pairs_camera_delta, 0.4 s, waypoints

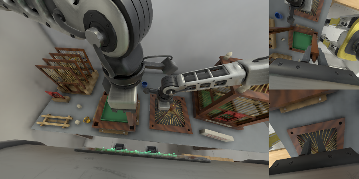R 136 103 519, 0 58 82, 9 -81 57, 20. L -18 43 271, 0 57 82, -6 82 -57, 22. Base. Head 4 55. Camera 549, 0 -58 -82

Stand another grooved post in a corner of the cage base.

R: position x=+0 y=+0 z=+0 | L: position x=+3 y=+22 z=+20 rotation rx=-0.5 ry=+1.2 rz=+1.6 grip=-22 | base forward=+0 left=+0 turn_left=+0.0
